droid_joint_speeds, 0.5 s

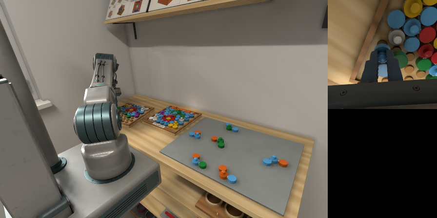R joints -53 67 13 48 -12 66 21, 430 593 74, -1 1 -100, 67 -74 -1, 13. Torso joints 540. Base. Camera -123 -471 524, 63 66 -41, 69 -72 -9

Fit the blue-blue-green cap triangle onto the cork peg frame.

[0.00, 0.08, -0.01, 0.00, -0.01, -0.08, 0.00, 1.00, 0.000, 0.000, 0.000, 0.000]
